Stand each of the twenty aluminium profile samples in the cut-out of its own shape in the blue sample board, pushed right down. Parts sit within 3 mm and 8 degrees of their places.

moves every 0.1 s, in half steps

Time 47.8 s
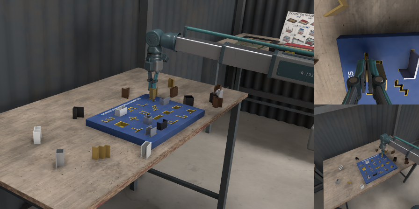C521 R504637654500600500583500445002e527582645

hold
hold
R498506500
R498512498
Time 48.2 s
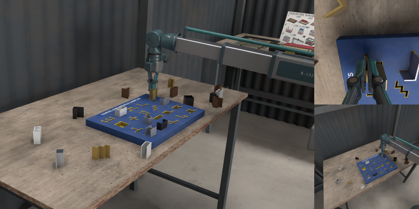C521 R504638655500600500583500445002e527583645

R498522498
R500528498
R500530500
R500526500
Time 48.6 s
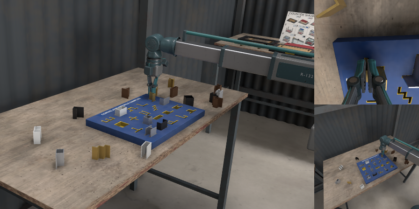C521 R504643654500600500583500445002e527586645

R500516500
hold
hold
R500504500500500500510
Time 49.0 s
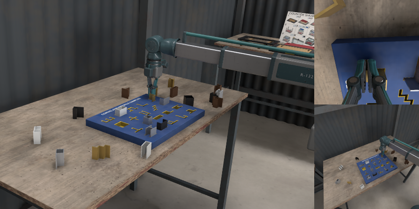C521 R504644654500600500583500445002e527588645

R500504500500500500508
R500502500
hold
hold
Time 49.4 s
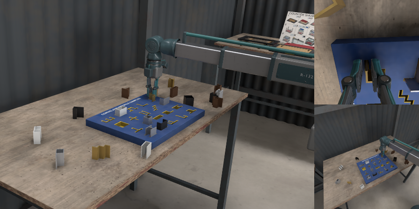C521 R504644654500600500583500445014e527588645

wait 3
R500484500
R500466504
R505436516500496500500
R509420534500488500500
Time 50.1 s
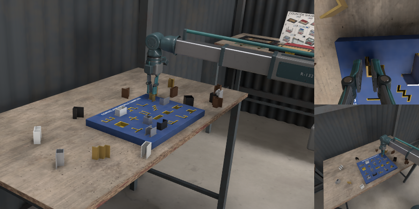C521 R504639655500600500584500445014e527584645

R519436571500464500500
R526466603500444500503
R530494615500440498503
R526506603500450498503
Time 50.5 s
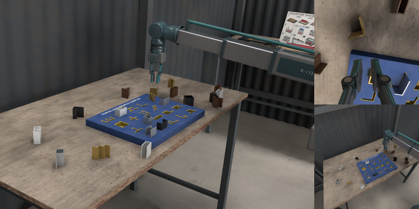C521 R508631670500600500595500469015e530576659

R519514571500468500500
R512518544500482500500
R507516520
R502508508
